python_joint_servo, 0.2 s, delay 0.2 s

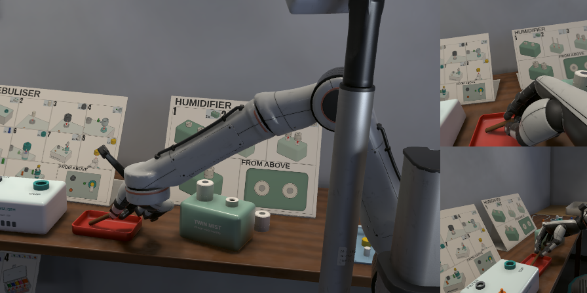R joints -76 18 107 -90 63 149, 410 579 62, 40 55 -73, 86 -51 9, 0, tips 21 55 176, 34 76 178, 8 73 178, -14 60 82, -31 59 74. Torso joints 281. Camera -992 379 688, 95 -2 -31, -1 -100 5
arm.servo_j([-1.319, 0.319, 1.870, -1.574, 1.108, 2.596])
arm.gripper.move(0.000)
arm.move_thumb(0.021, 0.055, 0.176)
arm.move_index(0.034, 0.076, 0.178)
arm.move_middle(0.008, 0.073, 0.178)
arm.move_ring(-0.014, 0.060, 0.082)
arm.move_little(-0.031, 0.059, 0.074)
torso.move(0.281)

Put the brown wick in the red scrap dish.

arm.servo_j([-1.321, 0.318, 1.916, -1.607, 1.088, 2.645])
arm.gripper.move(0.005)
arm.move_thumb(0.021, 0.051, 0.176)
arm.move_index(0.035, 0.079, 0.179)
arm.move_middle(0.008, 0.077, 0.178)
arm.move_ring(-0.015, 0.060, 0.082)
